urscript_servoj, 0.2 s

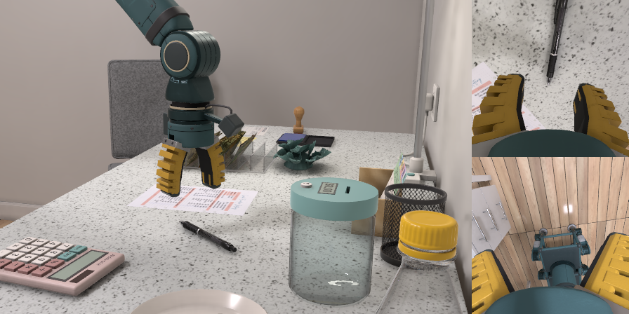R joints -26 49 -10 81 -14 58 28, 606 2 253, 0 0 -100, 0 -100 0, 87. L joints 69 46 -9 69 2 46 -23, 223 772 77, 0 0 -100, 80 -61 0, 54. Torso joints 109. Camera 1039 1051 325, -94 -24 -23, -25 97 1
servoj([-0.4587, 0.8627, -0.1662, 1.4054, -0.2396, 1.0136, 0.4833]) # right
rq_move(1) # right
servoj([1.2124, 0.7956, -0.1576, 1.2044, 0.0330, 0.8087, -0.4027]) # left
rq_move(97) # left
set_torso([0.109])

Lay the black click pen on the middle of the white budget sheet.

servoj([1.2119, 0.8152, -0.1574, 1.1732, 0.0340, 0.8199, -0.4002]) # left
rq_move(102) # left
